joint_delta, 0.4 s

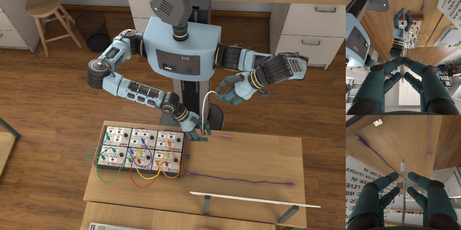R joints 111 11 -104 105 94 -35 -70, 397 179 150, 15 65 -74, -97 22 0, 17, tips 19 -17 131, 19 16 131, -19 16 131, -19 -16 131. L joints 143 60 -94 81 -33 104 53, 384 236 466, 8 -66 -74, 99 12 0, 0, tips 19 2 130, 19 -6 132, -19 -11 130, -19 8 131. Torso joints 646. Base. Camera 962 290 1383, -45 -19 -87, -26 96 -8

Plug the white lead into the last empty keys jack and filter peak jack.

R500498499499498500502487t500506500i500492500m500492500r500508500 Lt500492496i500515493m500511495r500488495 B500500500
